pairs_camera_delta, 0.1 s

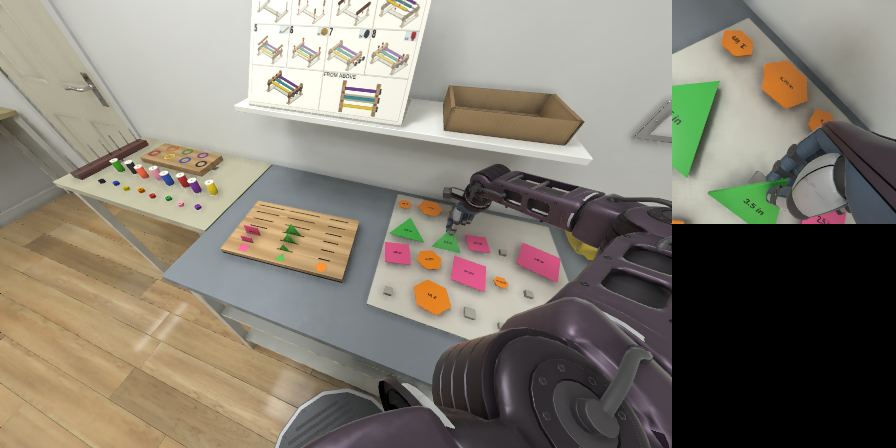R 344 20 667, -12 89 44, 32 -39 87, 0, tips 13 34 104, 20 44 105, 6 45 105, -8 34 54, -18 32 48. Base. Head -28 47. Camera 560, 0 -68 -73

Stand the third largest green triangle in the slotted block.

position x=+0 y=+0 z=+0 thumb thumb_x=+2 thumb_y=+14 thumb_z=-5 index index_x=-2 index_y=-8 index_z=-3 middle middle_x=-1 middle_y=-7 middle_z=-3 ring ring_x=+0 ring_y=+0 ring_z=-2 little little_x=+1 little_y=+1 little_z=-2 | head pan=-0.1 tilt=+0.0
